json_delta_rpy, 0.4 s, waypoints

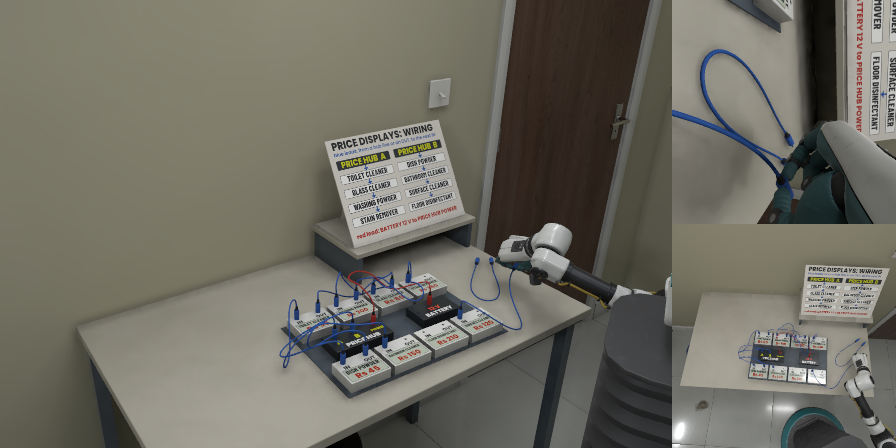R 425 -415 49, -2 -64 -77, 100 -2 0, 2, tips 18 34 106, 18 57 108, 6 45 63, -10 41 56, -22 42 51. Base. Camera 159 1202 899, 41 -81 -42, -89 -46 2

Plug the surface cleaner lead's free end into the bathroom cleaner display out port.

{"arm": {"position": {"x": 22.0, "y": 22.7, "z": 20.0}, "rotation": {"roll": 10.4, "pitch": -3.6, "yaw": -2.5}, "grip": 0.00, "thumb": {"thumb_x": 0.2, "thumb_y": 4.4, "thumb_z": -2.1}, "index": {"index_x": 0.5, "index_y": -4.8, "index_z": -2.3}, "middle": {"middle_x": 0.0, "middle_y": 0.0, "middle_z": -0.1}, "ring": {"ring_x": -0.1, "ring_y": 1.1, "ring_z": -0.5}, "little": {"little_x": 0.6, "little_y": -0.6, "little_z": 0.0}}, "base": {"forward": -0.2, "left": -0.2, "turn_left": 0.0}}
